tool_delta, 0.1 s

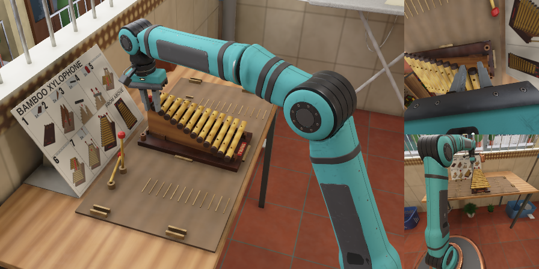R -149 708 1078, 12 99 -4, -93 12 34, 25. Camera 1646, 0 60 80, 100 0 0

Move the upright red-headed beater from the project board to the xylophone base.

R501500494500500500507
